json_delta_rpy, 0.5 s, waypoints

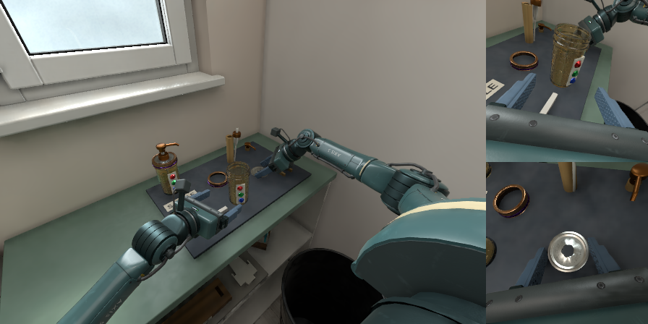R 595 -419 25, 54 45 -71, 64 -77 0, 65. L 469 -197 87, 44 -83 -34, -89 -46 0, 95. Base. Head -31 36. Camera 104 -45 500, 70 -42 -59, -51 -86 0

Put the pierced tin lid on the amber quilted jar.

{"right": {"position": {"x": -8.6, "y": 5.1, "z": 50.0}, "rotation": {"roll": -0.5, "pitch": 0.2, "yaw": 0.1}, "grip": 0.58}, "left": {"position": {"x": 0.4, "y": -0.3, "z": -0.6}}, "base": {"forward": -0.5, "left": -0.2, "turn_left": 0.0}}
